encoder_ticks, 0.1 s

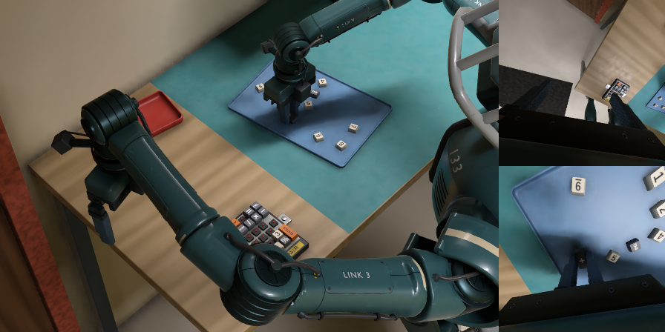R joints 94 33 -113 83 -84 70 64, 523 -186 16, 0 0 -100, -27 -96 0, 17. L joints 120 43 -103 64 -73 106 -159, 536 339 307, 0 0 -100, 0 -100 0, 110. Torso joints 387. Base. Camera 0 896 1340, 31 -54 -78, -88 -48 -2
3121,2424,763,2992,1097,2846,2771,17,3411,2534,871,2778,1212,3252,243,110,387,0,0,2048

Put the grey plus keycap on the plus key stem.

3126,2427,766,2996,1100,2852,2771,12,3411,2534,871,2778,1212,3252,243,110,386,0,0,2048
